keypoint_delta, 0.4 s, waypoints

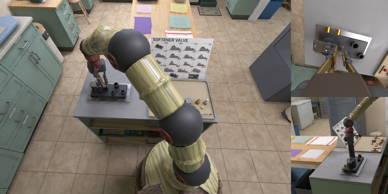R -271 736 555, 1 100 -1, 97 -1 23, 14. Camera 861, 0 86 52, 100 0 0

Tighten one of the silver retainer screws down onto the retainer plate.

R500500500520500476479501524
